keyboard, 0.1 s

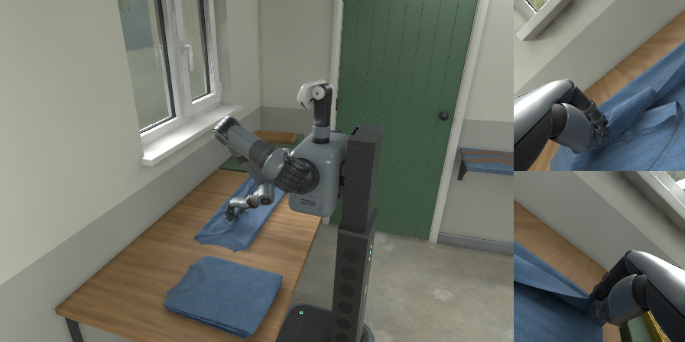R -37 856 1863, -42 89 15, -84 -45 32, 0, tips 16 37 124, 24 52 125, 6 53 126, -13 52 121. L -130 848 1388, -33 94 11, 88 35 -33, 0, tips 16 -39 124, 24 -53 125, 6 -53 125, -13 -52 122. Base. Camera 895, -1 41 91, 100 3 0

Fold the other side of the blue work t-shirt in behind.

R> f1 k1 l2 z39 thumb 0 -8 0 index 0 5 0 middle 0 5 1 ring 0 5 -1 L> k1 l2 z39 thumb 0 7 0 index 0 -3 -1 middle 0 -6 -1 ring 0 -4 -1
